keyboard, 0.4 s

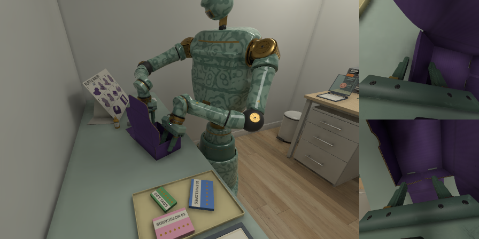R -178 436 794, 0 100 -1, -76 0 -65, 62. L -66 466 636, -37 91 -21, -63 -8 77, 50. Base. Camera 1314, 0 46 89, 100 1 0

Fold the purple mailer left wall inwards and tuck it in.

L> a5 f12 s13 k9 q1 j4 x1
